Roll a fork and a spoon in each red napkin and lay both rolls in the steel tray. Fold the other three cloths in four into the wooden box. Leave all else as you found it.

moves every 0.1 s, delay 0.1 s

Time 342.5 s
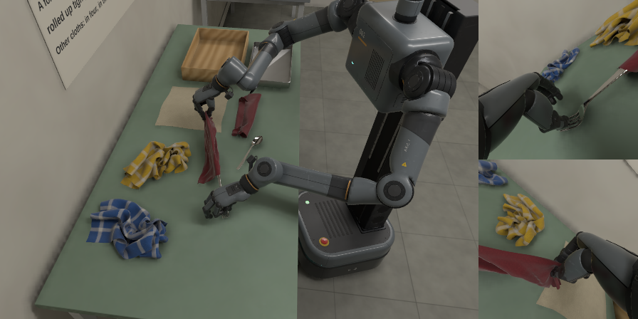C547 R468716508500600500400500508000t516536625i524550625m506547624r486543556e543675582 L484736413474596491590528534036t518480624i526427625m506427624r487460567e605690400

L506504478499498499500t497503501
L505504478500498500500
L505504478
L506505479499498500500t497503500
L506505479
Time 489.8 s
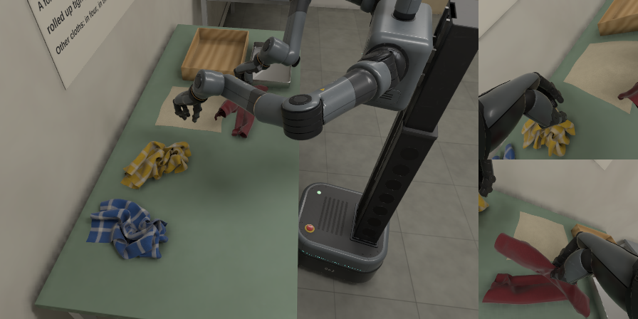C547 R503707536494599491419500559000t516534625i524549624m506550626r487548621e568625600 L457706493500600500584500445019t516471624i525435624m506436624r487460566e537637413

R511500523500495500500 L512500485500497500500
R514500529500493500500 L515500482500496500500
R515499532500493500500e525492527 L515501480500496500500
R515500532500493500500e527492526 L515501480500496500500
R514499532500493500500e530494526 L515501479500496500500
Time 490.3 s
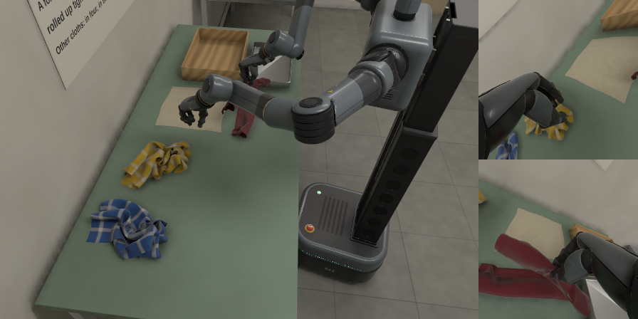C547 R509707548494599491414500551000t516534625i524549624m506550626r487548621e577623611 L463706485500600500587500450019t516471624i525435624m506436624r487460566e543634407

R514500532500493500500e532496525 L514501479500496500500
R515500532500493500500e532496521 L514501480500496500500
R515500531500493499500 L515501480500495499500
R514499532500493499500 L515501480500495499500
R513500532500493500500 L515501480500496500500
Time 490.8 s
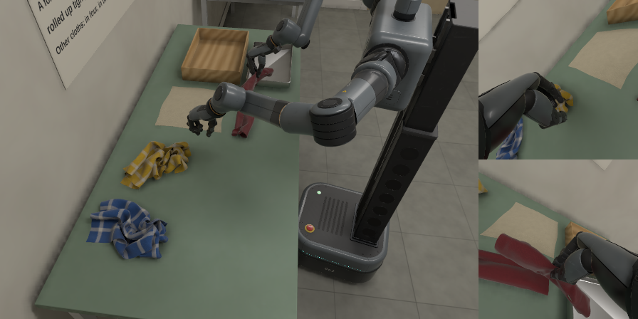C547 R518707567496599490407500538000t516534625i524549624m506550626r487548621e598620626 L472706473500600500591500458019t516471624i525435624m506436624r487460566e554628399

R512500532500494500500 L515501481500496500500
R511500533500495500500e532495510 L514502481500496500500
R509500534500495500500e530494507 L514502481500496500500
R507501534500496500500 L514502481500496500500
R507501534500496499500 L514503481500496499500
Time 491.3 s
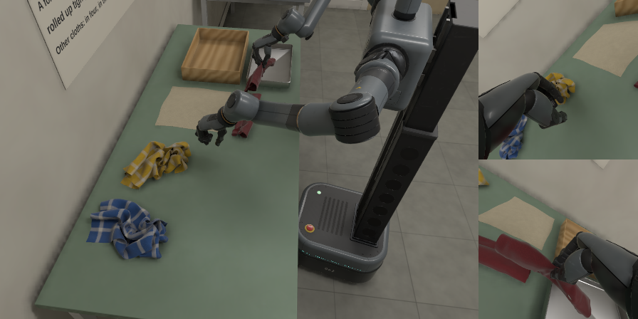C547 R523707585497599490404500528000t516534625i524549624m506550626r487548621e615618632 L480707462499600500594501465019t516471624i525435624m506436624r487460566e563621395

R507501534500496499500 L514502482500497499500
R507500534500496500500 L513502482500496500500
R508501534500496500500 L514502482500496500500
R508500534500496500500 L514502481500496500500
R507500534500496500500 L514502481500496499500
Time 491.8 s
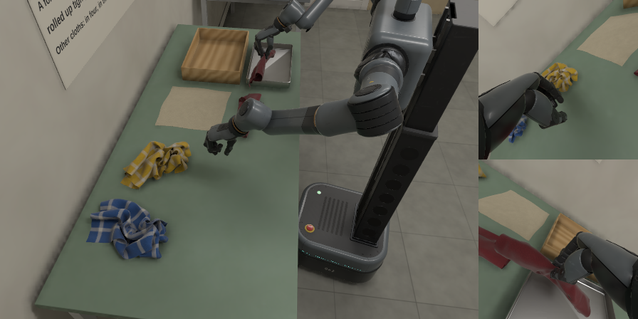C547 R527708602498599490402500521000t516534625i524549624m506550626r487548621e625617633 L487708453500600500596500471019t516471624i525435624m506436624r487460566e570615394

R507501534500496500500 L513502481500496499500
R506502532500496500500 L512502483500497500500
R506504527 L511503486500497500500
R505507523500499500500 L509502488500497500500
R504510520500499500500 L508502491500498500500
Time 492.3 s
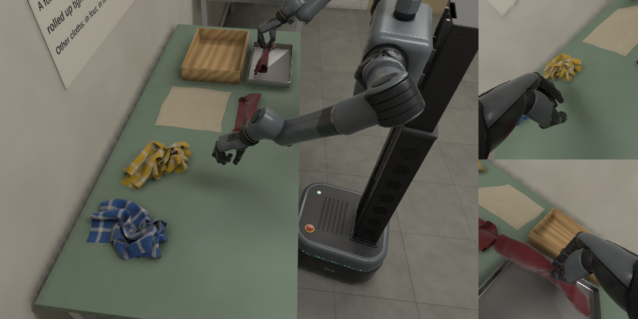C547 R531709620499599489401500514000t516534625i524549624m506550626r487548621e633616633 L494709444500600500598500479019t516471624i525435624m506436624r487460566e578608394

R504512519 L507502492500498500500
R503512518501499500500e500507502 L506502493500498500500
R503511517e500506502 L506502493500498499500
R503509514 L505501494
R502506510 L504501495500499500500
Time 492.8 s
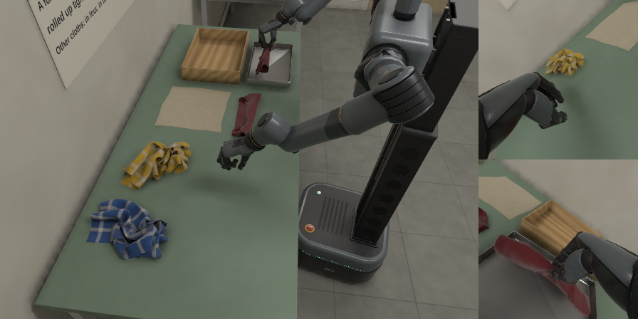C547 R532715629499599490401500512000t516534625i524549624m506550626r487548621e632619633 L497710440500600500598500482019t516471624i525435624m506436624r487460566e580607395

hold
hold
R500499500
hold
hold
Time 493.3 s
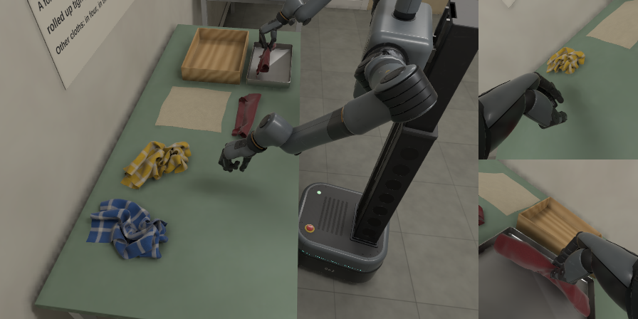C547 R533717632499600490401500512000t516534625i524549624m506550626r487548621e632619633 L498710439500600500598500483019t516471624i525435624m506436624r487460566e581606395

hold
hold
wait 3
R500500500499499500500
hold
R500499500500500500500
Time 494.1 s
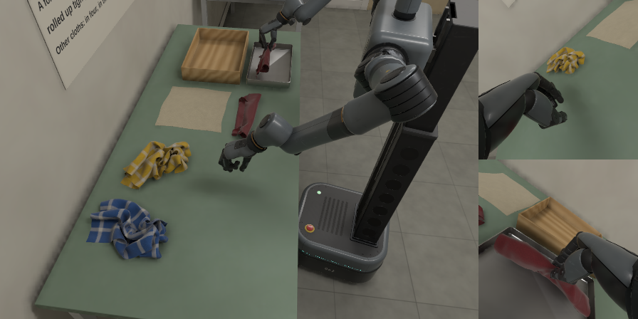C547 R533717632499599489401500512000t516534625i524549624m506550626r487548621e631618633 L498710439500600500598500483019t516471624i525435624m506436624r487460566e581606395

hold
hold
hold
hold
hold
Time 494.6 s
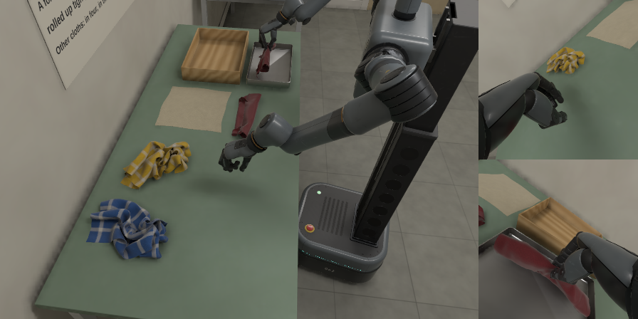C547 R533717632499599490401500512000t516534625i524549624m506550626r487548621e632619633 L498710439500600500598500483019t516471624i525435624m506436624r487460566e581606395

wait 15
R503501499500499500500
R507503499501497500500
R511505500501495500500
R513506500501494500500
R510507499501496500500
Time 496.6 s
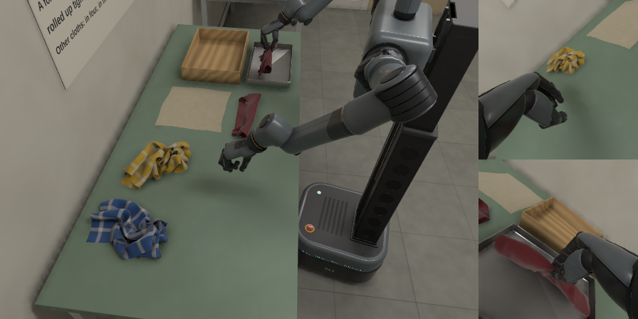C547 R536718632499600491400500507000t516534625i524549624m506550626r487548621e634618633 L498710439500600500598500483019t516471624i525435624m506436624r487460566e581606395

R507508499501497500500
R504510500
R501511500501499500500
R499510500501499499500
R497509500501499500500
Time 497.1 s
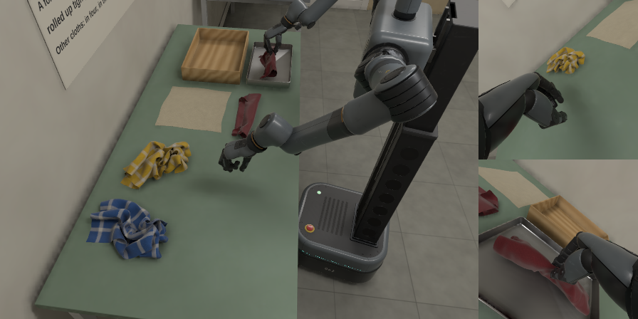C547 R539724632500600492400500502000t516534625i524549624m506550626r487548621e633621634 L498710439500600500598500483019t516471624i525435624m506436624r487460566e581606395

R494507500
R492505500501500500500
R490503500502500500500
R489503501
R489503501501500500500
